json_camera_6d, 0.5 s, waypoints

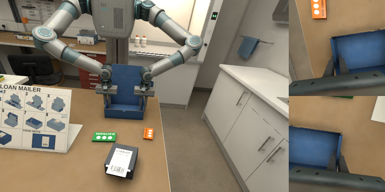R -250 79 942, -10 85 52, -100 -8 -6, 9. L -14 90 954, -10 85 52, -100 -8 -6, 17. Base. Camera 1388, 9 -85 -52
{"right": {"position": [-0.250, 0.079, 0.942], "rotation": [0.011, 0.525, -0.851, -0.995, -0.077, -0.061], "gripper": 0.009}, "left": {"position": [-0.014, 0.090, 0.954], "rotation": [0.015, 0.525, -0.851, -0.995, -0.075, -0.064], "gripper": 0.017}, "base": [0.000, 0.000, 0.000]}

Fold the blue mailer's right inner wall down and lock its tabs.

{"right": {"position": [-0.250, 0.081, 0.944], "rotation": [0.012, 0.523, -0.853, -0.996, -0.072, -0.058], "gripper": 0.036}, "left": {"position": [-0.013, 0.095, 0.956], "rotation": [0.016, 0.526, -0.850, -0.996, -0.070, -0.061], "gripper": 0.005}, "base": [0.000, 0.000, 0.000]}
